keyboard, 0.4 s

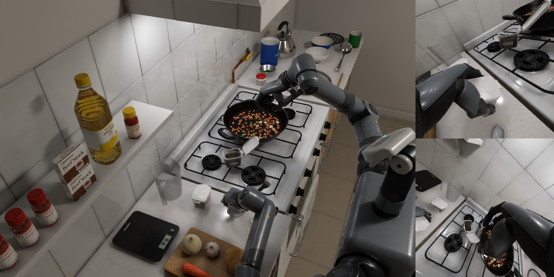R 186 792 1085, 0 100 0, -89 0 46, 9, tips 17 29 108, 26 64 109, 6 44 75, -13 40 67. L 64 1123 907, 19 96 22, 74 0 -67, 50, tips 17 -14 124, 27 -79 125, 6 -81 125, -16 -81 121. Camera 1171, -4 65 76, 100 6 0

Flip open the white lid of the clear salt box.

L> a7 r9 w2 k25 e1 j24 x15 thumb 0 2 1 index 0 -2 1
